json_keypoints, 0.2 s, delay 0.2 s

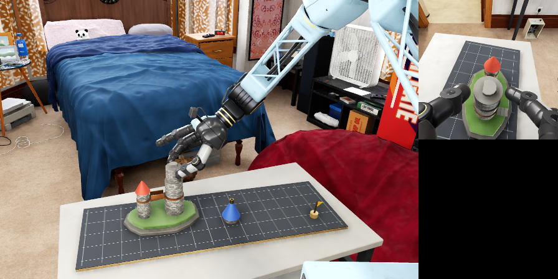R 628 470 194, -29 70 -65, 92 39 1, 51, tips 0 -39 175, 30 107 171, 0 36 178, -30 105 171. Camera -224 386 706, 89 -1 -45, 0 -100 2
{"arm": {"points": [663.3, 385.8, 271.2, 595.2, 456.4, 193.5, 660.8, 484.4, 194.0], "thumb": [0.0, -38.7, 175.5], "index": [30.3, 106.7, 170.9], "middle": [0.0, 35.9, 178.1], "ring": [-30.3, 105.1, 171.5]}}

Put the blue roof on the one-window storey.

{"arm": {"points": [664.7, 296.3, 256.5, 594.2, 369.4, 181.8, 665.6, 398.6, 182.8], "thumb": [0.0, -41.4, 175.5], "index": [30.3, 123.5, 157.8], "middle": [0.0, 38.6, 178.0], "ring": [-30.3, 123.5, 157.7]}}
